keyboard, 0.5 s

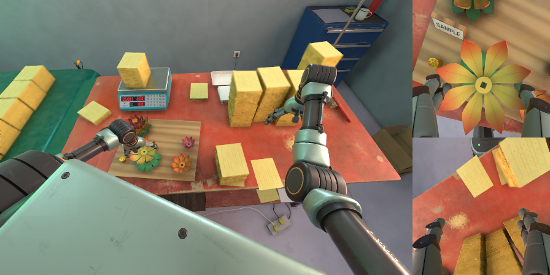R 331 544 413, 0 100 0, -92 0 38, 126, tips 0 -75 146, 12 74 147, -12 74 147. L -316 716 387, -4 98 19, 96 -1 28, 116, tips 0 69 146, 12 -66 147, -12 -62 147. Base. Camera 1607, 0 84 55, 100 0 0

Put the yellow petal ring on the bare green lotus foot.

L> a4 f17 s2 k1 l1 x15
